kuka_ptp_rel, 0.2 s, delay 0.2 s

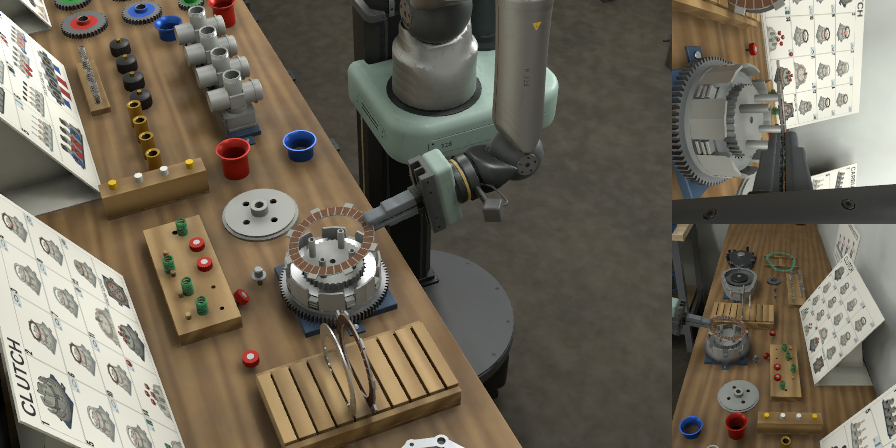R joints 2 33 -4 138 -93 75 81, 373 -250 116, 0 -98 -21, 0 -21 98, 2. Torso joints 484. Base. Camera 1284 -608 1024, -69 23 -68, 36 93 -5

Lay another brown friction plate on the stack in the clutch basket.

PTP_REL {A1 -0.02, A2 2.09, A3 0.00, A4 -0.47, A5 -0.31, A6 -0.01, A7 1.67}
GRIP(0.0)
